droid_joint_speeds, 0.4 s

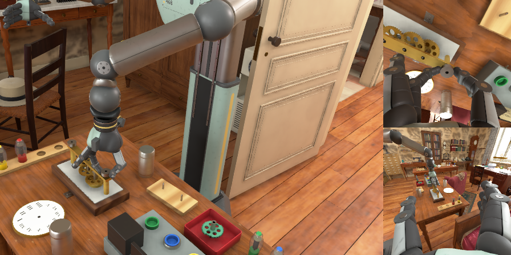R joints 5 59 12 91 -65 47 121, 535 -346 356, 41 91 -7, 91 -40 8, 126, tips 0 -75 145, 23 74 147, 0 74 147, -23 74 147. L joints 94 29 -121 70 -63 13 65, 629 268 115, 0 -1 -100, -38 93 -1, 21, tips 0 20 144, 23 -87 141, 0 -19 145, -23 -88 141. Torso joints 818. Base. Camera 1090 978 791, -64 -57 -52, -71 70 10

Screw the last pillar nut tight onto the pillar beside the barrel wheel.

[0.00, 0.00, 0.00, 0.00, 0.00, 0.00, -0.01, 0.00, 0.000, 0.000, 0.000, 0.000, 0.000, 0.000, 0.000, 0.000, 0.000, 0.000, 0.000, 0.000, 0.06, -0.04, -0.15, 0.00, 0.10, 0.09, -1.96, 0.95, 0.000, 0.000, 0.000, 0.000, 0.007, 0.005, 0.000, 0.000, 0.000, 0.000, 0.004, 0.001, 0.004, 0.000, 0.000, 0.000]
